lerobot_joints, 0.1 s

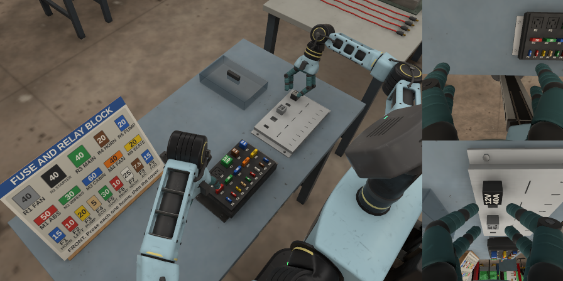R joints 59 76 -56 77 -71 92 -1, 460 -435 77, 0 46 -89, -100 1 0, 36, tips 19 -26 131, 19 26 131, -19 26 131, -19 -26 131. L joints 121 57 -92 117 -63 103 -27, 379 201 254, 0 0 -100, 0 -100 0, 112, tips 19 66 131, 19 -66 131, -19 -66 131, -19 66 131. Torso joints 694. Base. Camera 96 441 1026, 39 -42 -82, -75 -66 -2
{"right_j1.pos": 58.6, "right_j2.pos": 76.2, "right_j3.pos": -55.9, "right_j4.pos": 76.5, "right_j5.pos": -70.5, "right_j6.pos": 91.9, "right_j7.pos": -0.6, "right_grip.pos": 32, "right_thumb_x.pos": 18.9, "right_thumb_y.pos": -26.4, "right_thumb_z.pos": 131.2, "right_index_x.pos": 18.6, "right_index_y.pos": 26.1, "right_index_z.pos": 131.0, "right_middle_x.pos": -18.6, "right_middle_y.pos": 26.1, "right_middle_z.pos": 131.0, "right_ring_x.pos": -18.6, "right_ring_y.pos": -25.9, "right_ring_z.pos": 131.2, "left_j1.pos": 121.4, "left_j2.pos": 56.9, "left_j3.pos": -92.3, "left_j4.pos": 116.5, "left_j5.pos": -63.5, "left_j6.pos": 103.4, "left_j7.pos": -27.5, "left_grip.pos": 100, "left_thumb_x.pos": 18.6, "left_thumb_y.pos": 66.1, "left_thumb_z.pos": 131.0, "left_index_x.pos": 18.6, "left_index_y.pos": -66.0, "left_index_z.pos": 131.1, "left_middle_x.pos": -18.6, "left_middle_y.pos": -66.0, "left_middle_z.pos": 131.1, "left_ring_x.pos": -18.6, "left_ring_y.pos": 66.1, "left_ring_z.pos": 131.0, "t1.pos": 694.3, "forward.pos": 0.0, "left.pos": 0.0, "turn_left.pos": 0.0}

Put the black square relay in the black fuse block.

{"right_j1.pos": 56.6, "right_j2.pos": 76.0, "right_j3.pos": -56.7, "right_j4.pos": 76.1, "right_j5.pos": -70.8, "right_j6.pos": 89.3, "right_j7.pos": -1.9, "right_grip.pos": 32, "right_thumb_x.pos": 19.0, "right_thumb_y.pos": -26.4, "right_thumb_z.pos": 131.2, "right_index_x.pos": 18.6, "right_index_y.pos": 26.3, "right_index_z.pos": 130.9, "right_middle_x.pos": -18.6, "right_middle_y.pos": 25.3, "right_middle_z.pos": 130.8, "right_ring_x.pos": -18.6, "right_ring_y.pos": -25.8, "right_ring_z.pos": 131.3, "left_j1.pos": 121.4, "left_j2.pos": 56.8, "left_j3.pos": -92.3, "left_j4.pos": 116.5, "left_j5.pos": -63.5, "left_j6.pos": 103.5, "left_j7.pos": -27.4, "left_grip.pos": 100, "left_thumb_x.pos": 18.6, "left_thumb_y.pos": 66.1, "left_thumb_z.pos": 131.0, "left_index_x.pos": 18.6, "left_index_y.pos": -66.0, "left_index_z.pos": 131.1, "left_middle_x.pos": -18.6, "left_middle_y.pos": -66.0, "left_middle_z.pos": 131.1, "left_ring_x.pos": -18.6, "left_ring_y.pos": 66.1, "left_ring_z.pos": 131.0, "t1.pos": 694.4, "forward.pos": 0.0, "left.pos": 0.1, "turn_left.pos": 0.0}
